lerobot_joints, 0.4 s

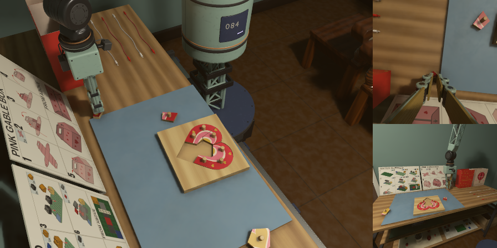R joints 67 46 119 0 16 -154, 290 -611 43, 0 1 -100, 100 -5 0, 12. Torso joints 152. Base. Camera 1086 -703 827, -58 30 -76, 46 89 0
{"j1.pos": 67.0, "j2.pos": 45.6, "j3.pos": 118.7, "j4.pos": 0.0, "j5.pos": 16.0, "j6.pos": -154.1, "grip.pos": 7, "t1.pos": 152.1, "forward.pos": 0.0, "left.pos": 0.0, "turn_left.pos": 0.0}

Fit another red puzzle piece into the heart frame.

{"j1.pos": 67.0, "j2.pos": 45.5, "j3.pos": 118.7, "j4.pos": 0.1, "j5.pos": 16.1, "j6.pos": -154.2, "grip.pos": 0, "t1.pos": 152.1, "forward.pos": 0.0, "left.pos": 0.0, "turn_left.pos": 0.0}
